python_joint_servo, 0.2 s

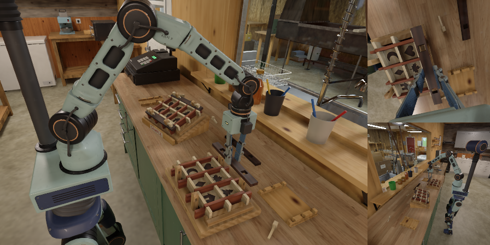R joints 28 32 13 95 -8 54 -102, 522 -163 141, 0 1 -100, 100 -1 0, 28. Torso joints 443. Base. Camera 78 -686 650, 37 79 -49, 91 -41 2
arm.servo_j([0.494, 0.551, 0.230, 1.657, -0.140, 0.950, -1.773])
arm.gripper.move(0.028)
torso.move(0.443)
base.move(0.000, 0.000, 0.000)

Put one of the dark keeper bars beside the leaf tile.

arm.servo_j([0.490, 0.566, 0.226, 1.659, -0.146, 0.938, -1.768])
arm.gripper.move(0.017)
